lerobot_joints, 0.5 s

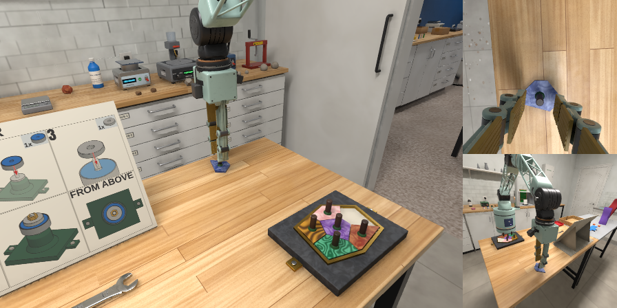R joints 9 59 63 0 59 92, 1019 -153 62, -1 0 -100, -98 19 1, 45. Torso joints 144. Camera 390 223 446, 73 -49 -48, -57 -82 -3
{"j1.pos": 8.8, "j2.pos": 58.8, "j3.pos": 63.0, "j4.pos": 0.0, "j5.pos": 58.6, "j6.pos": 91.9, "grip.pos": 26, "t1.pos": 144.3}

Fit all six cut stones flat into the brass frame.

{"j1.pos": 8.8, "j2.pos": 59.7, "j3.pos": 63.5, "j4.pos": 0.0, "j5.pos": 56.9, "j6.pos": 91.9, "grip.pos": 18, "t1.pos": 144.3}
